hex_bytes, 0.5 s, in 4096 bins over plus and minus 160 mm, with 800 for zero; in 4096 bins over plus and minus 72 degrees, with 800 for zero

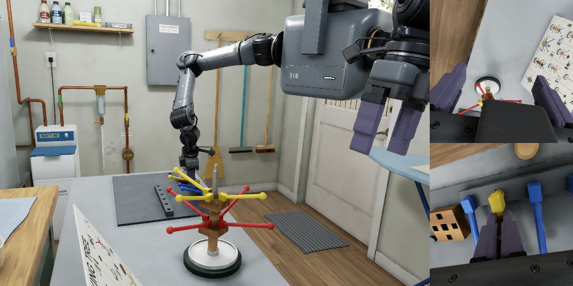R -83 489 1287, 2 98 22, 26 20 -94, 8. L 262 117 486, -16 99 -1, -84 -14 -53, 94. Base. Camera 550, 1 24 97, 100 -4 0

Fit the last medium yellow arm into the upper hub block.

81086B50C8127C26E5FEF800800800800800800000800800800
